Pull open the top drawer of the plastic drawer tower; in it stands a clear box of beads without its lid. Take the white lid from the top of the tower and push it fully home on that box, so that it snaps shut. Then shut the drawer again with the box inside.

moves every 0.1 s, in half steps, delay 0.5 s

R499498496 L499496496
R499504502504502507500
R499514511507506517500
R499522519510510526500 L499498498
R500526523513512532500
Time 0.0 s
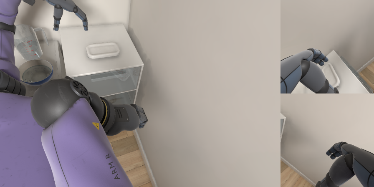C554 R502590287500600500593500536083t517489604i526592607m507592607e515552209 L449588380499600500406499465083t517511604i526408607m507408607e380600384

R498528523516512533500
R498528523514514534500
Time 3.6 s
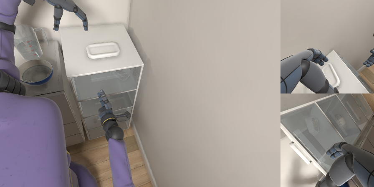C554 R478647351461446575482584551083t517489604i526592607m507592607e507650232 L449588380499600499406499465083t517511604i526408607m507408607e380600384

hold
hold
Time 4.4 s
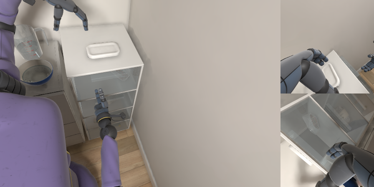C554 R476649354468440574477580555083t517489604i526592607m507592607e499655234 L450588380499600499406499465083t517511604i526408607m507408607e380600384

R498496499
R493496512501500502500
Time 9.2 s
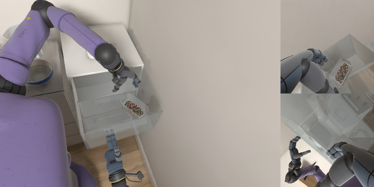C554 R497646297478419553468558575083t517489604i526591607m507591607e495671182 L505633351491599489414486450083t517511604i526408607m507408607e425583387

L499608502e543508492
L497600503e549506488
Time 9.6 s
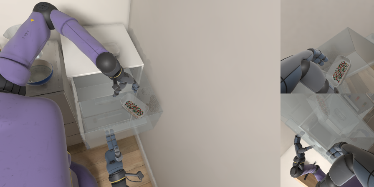C554 R497646297478419553468558575083t517489604i526592607m507592607e495671182 L505646351491599489414486450083t517511604i526408607m507408607e427585388

L492560494e533522493
L483538492e518516497
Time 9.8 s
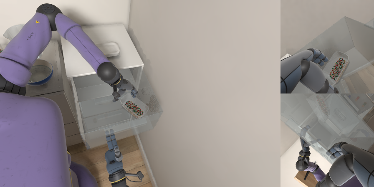C554 R497646297477419554468558575083t517489604i526592607m507592607e495670182 L505658352490599489414486450083t517511604i526408607m507408607e430586387

L471518487e508502498
L468504484e498500501
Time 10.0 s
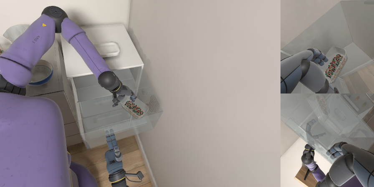C554 R497646297478419553468558575083t517489604i526592607m507592607e495670182 L505672353490599489415486450083t517511604i526408607m507408607e437587385

Rm500496500 L469498486e494498502
Ri500496500 L470498488e489504505
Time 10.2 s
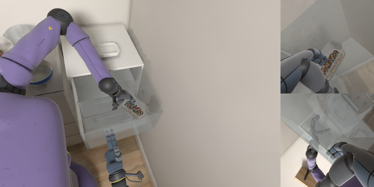C554 R497646297478419553468558575083t517489604i526592607m507592607e495670182 L504678353490599488415485450083t517511604i526408607m507408607e439588385

L472494489e485506506
L486470494e486484502
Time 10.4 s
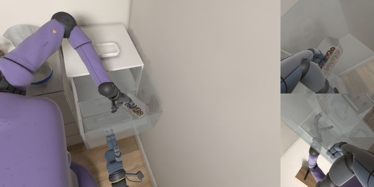C554 R497646297478418553468558575083t517489604i526592607m507592607e495671182 L502684352490599488415485450083t517511604i526408607m507408607e441590384

Ri500496501m500496501 L500440500502498499500
L505414509501490498500
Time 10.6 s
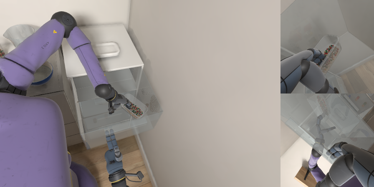C554 R497646297477419553468558575083t517489604i526592607m507592607e495671182 L500684351490599488415486450083t517511604i526408607m507408607e441590385

L501400516503482497500
L496392522505476496500
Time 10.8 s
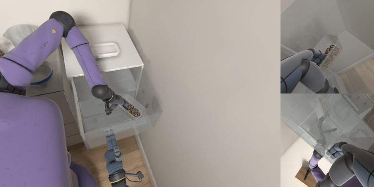C554 R497646297478418553468558575083t517489604i526592606m507592606e495671182 L496684349490599488415486450083t517511604i526408607m507408607e438590386

Ri500496502m500496502 L494390524505472496500
L493390527505470496500
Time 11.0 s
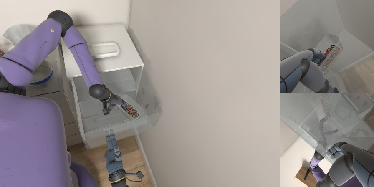C554 R497646297477418553468558575083t517489604i526592606m507592606e495671182 L495682349490599488415486450083t517511604i526408607m507408607e437589386

L494390529505470496500
L489400534505468495500
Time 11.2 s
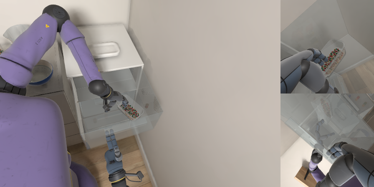C554 R497646297478418553468558575083t517489604i526592606m507592606e495671182 L496671351492599488417487446083t517511604i526408607m507408607e431581386

R498492499 L483416544507464494500
L477438552507462494500
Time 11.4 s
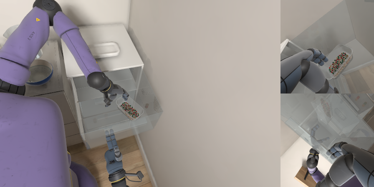C554 R497646297478418553468558575083t517489604i526592606m507592606e495671182 L495660353495599490422489438083t517511604i526408607m507408607e425576385

L474456555507462494500
Rm500495501 L471472558507462496500
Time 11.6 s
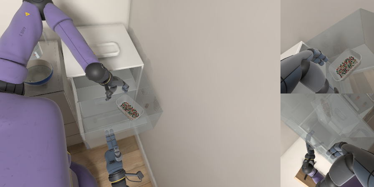C554 R497646297478418553468558575083t517489604i526592607m507592607e495671182 L495651356497599490428491431083t517511604i526408607m507408607e423573385

Ri500495501 L470484563507462496500e477520508
L469492565507462494500
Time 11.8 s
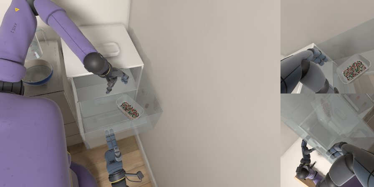C554 R497646297478418553468558575083t517489604i526592607m507592607e495671182 L494640360500600492436493423083t517511604i526408607m507408607e417570384

L466498564507462494500
L466498564507462494500
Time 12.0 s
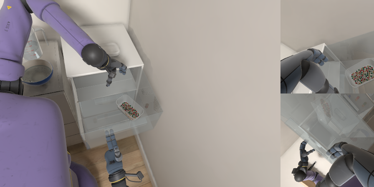C554 R497646296477418553468558575083t517489604i526592607m507592607e495671182 L492633367504600495450497413083t517511604i526408607m507408607e411570384

L466498564507462496500
L466498564507462496500
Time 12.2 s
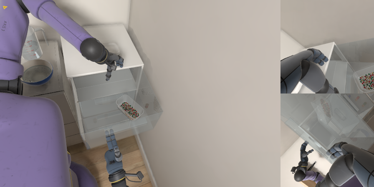C554 R497646296478418553468558575083t517489604i526592607m507592607e495671182 L489631372505600497460499408083t517511604i526408607m507408607e410570384

L466498564507464494500
L467496566509464493500
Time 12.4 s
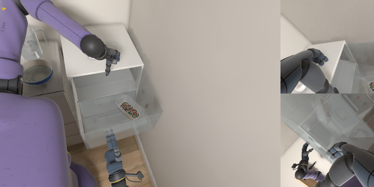C554 R497646297478418553468558575083t517489604i526592607m507592607e495671182 L486630381508600501477503403083t517511604i526408607m507408607e405575386

L466496564509462495500
L468496557507466496500
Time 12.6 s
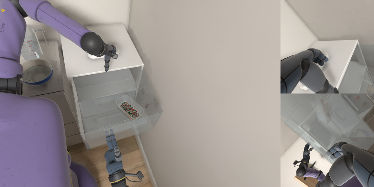C554 R497646297478419553468558575083t517489604i526592607m507592607e495671182 L482631389510599504491505401083t517511604i526408607m507408607e403578386

L472498549505470495500
L483498530503482497500
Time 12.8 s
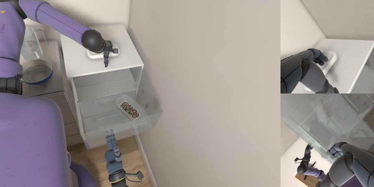C554 R497646296478419553468558575083t517489604i526592607m507592607e495671182 L480631394511599507501507400083t517511604i526408607m507408607e402579387

L494496508
hold
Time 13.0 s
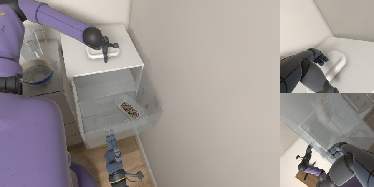C554 R497646297478419553468558575083t517489604i526592607m507592607e495671182 L477631402512599511515509402083t517511604i526408607m507408607e400581387

hold
Ri500496500 L497496497
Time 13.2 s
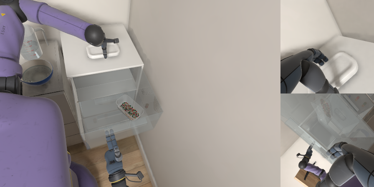C554 R497646296478418553468558575083t517489604i526592607m507592607e495671182 L474631408512598515528511405083t517511604i526408607m507408607e399583387

Rm500496500
Lt500501500i500499500m500499500
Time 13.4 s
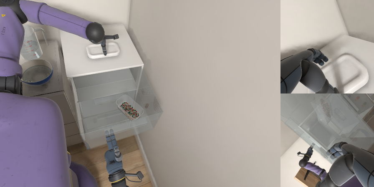C554 R497646297478419553468558575083t517489604i526592607m507592607e495671182 L472631413512598517536512407083t517511604i526408607m507408607e399583387

Lt500506497i500494497m500494497
Rm500496501 Lt500513493i500486492m500490494
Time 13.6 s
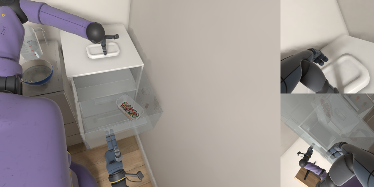C554 R497646296478418553468558575083t517489604i526592607m507592607e495671182 L472631413512598517536512407083t517511604i526408607m507408607e399583387

Lt499516490i500484489m500483489
Ri500497501 Lt500513490i500486490m500488491
Ri500497502 Lt500509492i500490492m500491493
Rm500497502 Lm500495495
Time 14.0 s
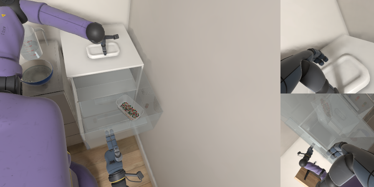C554 R497646297478418553468558575083t517489604i526592606m507592606e495671182 L472631413512598517536512407083t517512604i526407606m507407606e399584387

hold
hold
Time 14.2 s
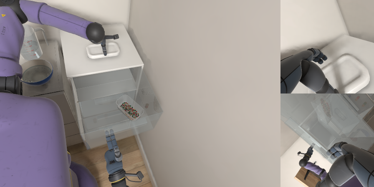C554 R497646297478418553468558575083t517489604i526592606m507592606e495671182 L472631413512598517536512407083t517519600i526400602m507400602e399584387

L505516503499500502500t500496503i500505504m500505504
Rm500495501 L510534506499500504500
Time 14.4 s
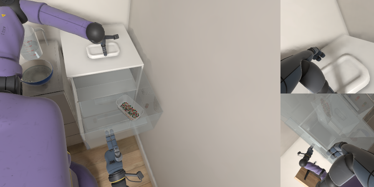C554 R497646297478418553468558575083t517489604i526592606m507592606e495671182 L472631413512598517536512407083t516528594i526391596m507391596e399584387

Ri500495501 L507536504499500504500t500497503i500505504m500505504
L502528499501500502500t500498502i500504503m500504503
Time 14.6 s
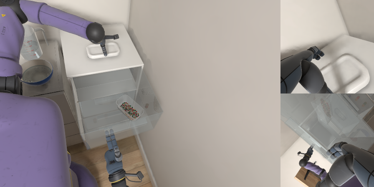C554 R497646296478418553468558575083t517489604i526592607m507593607e495671182 L472631412512598517536512407083t517531591i526387593m507387593e399584387

L499514496
L497502497t500499501
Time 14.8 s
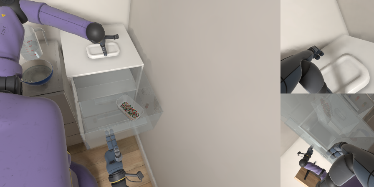C554 R497646296478418553468558575083t517489604i526593607m507593607e495671182 L472632413511598517535512407083t517530591i526388593m507388593e400583388

Li500503501m500502501
Li500505503m500505503
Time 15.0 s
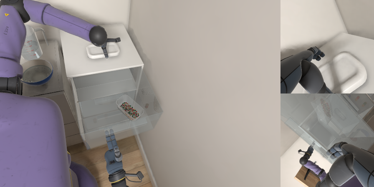C554 R497646296478418553468558575083t517489604i526592607m507592607e495671182 L473636414509598516535512407083t517528593i526391596m507391596e402582388

Lt500496503
Li500504503m500504503
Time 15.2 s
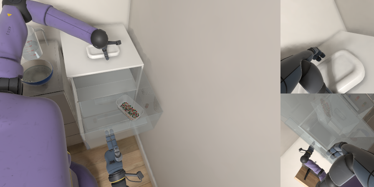C554 R497646297478418553468558575083t517489604i526592607m507592607e495671182 L474639414509598517535512407083t517526595i526394598m507394598e404582388

Lt500496503i500504503m500504503
Lt500496502i500504503m500504503
Lt500497502i500504503m500504503
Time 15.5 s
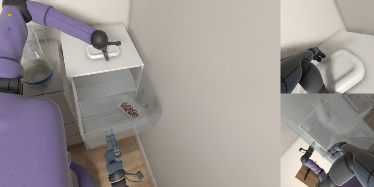C554 R497646297478418553468558575083t517489604i526592607m507592607e495671182 L474639414509598517535512407083t517526595i526396598m507396598e403582388

Lt500496502i500505503m500499500
Ri500496500 Lt500499500i500502500m500501500
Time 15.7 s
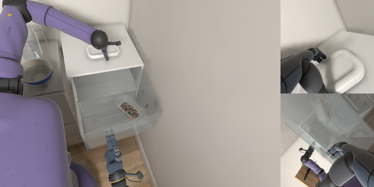C554 R497646297478418553468558575083t517489604i526592607m507592607e495671182 L474639414509598517535512407083t517524597i526399601m507399601e403582388

Rm500496500 Lt500495502i500506501m500503500
Lt500491503i500510502m500505501
